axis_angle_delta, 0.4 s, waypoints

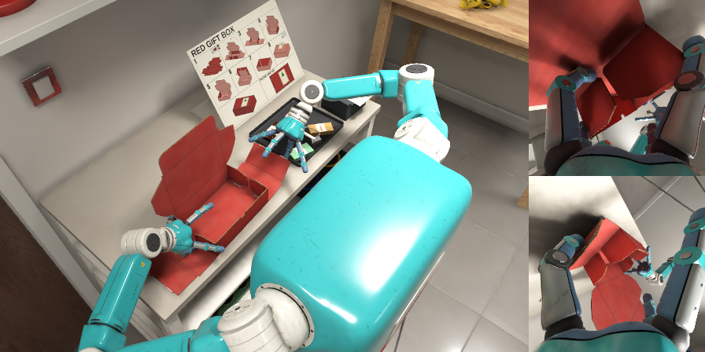R 389 -202 977, -3 79 -61, -3 61 79, 122, tips 0 -62 123, 98 0 107, 0 73 123, -98 0 106. L 406 98 925, 3 -73 -69, 100 3 0, 126, tips 0 93 110, 45 0 123, 0 -81 120, -84 0 117. Base. Camera -148 447 1901, 43 -48 -76, -76 -65 -2

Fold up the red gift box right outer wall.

right position: -0.1 3.7 2.2; rotation: -1.00 -0.04 0.01 5.4; gripper: 11.7; thumb: 0.0 0.4 -0.2; index: 0.0 0.0 0.0; middle: 0.0 0.0 0.0; ring: 0.0 0.0 0.0
left position: 0.1 0.0 -0.5; rotation: -0.28 0.90 0.33 0.3; thumb: 0.0 -0.2 0.1; index: 1.7 0.0 -0.1; middle: 0.0 0.6 0.3; ring: 0.0 0.0 0.0
base: 0.0 0.0 0.0
